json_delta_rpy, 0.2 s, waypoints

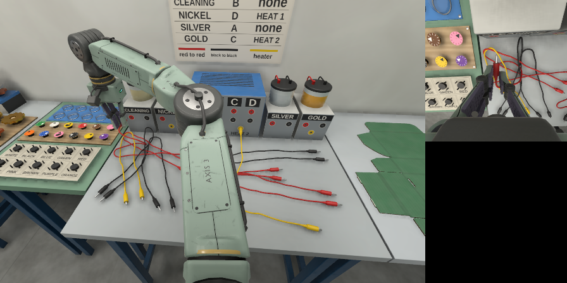R 767 354 905, 3 0 -100, -6 -100 0, 11. Base. Camera 239 5 1301, 75 5 -66, 6 -100 0

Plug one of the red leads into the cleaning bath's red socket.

{"arm": {"position": {"x": 18.0, "y": 0.1, "z": -15.0}, "rotation": {"roll": 0.0, "pitch": -0.5, "yaw": 3.5}, "grip": 0.00}, "base": {"forward": 0.0, "left": -0.1, "turn_left": 0.0}}
